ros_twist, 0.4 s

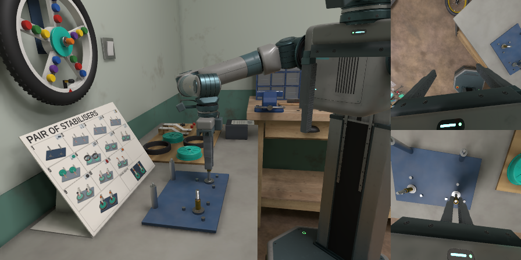R 548 -141 79, 0 0 -100, -70 -72 0, 14. L 562 300 304, 0 0 -100, 26 -97 0, 128. Base. Camera 978 519 442, -48 -83 -29, -86 51 -4

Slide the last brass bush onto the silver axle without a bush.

right_twist: {linear: {x: 0.003, y: -0.004, z: -0.005}, angular: {x: 0.00, y: 0.00, z: 0.00}}
right_gripper: {position: 0.008}
left_twist: {linear: {x: 0.000, y: 0.000, z: 0.000}, angular: {x: 0.00, y: 0.00, z: 0.00}}
left_gripper: {position: 0.128}
cmd_vel: {linear: {x: 0.000, y: 0.000}, angular: {z: 0.000}}
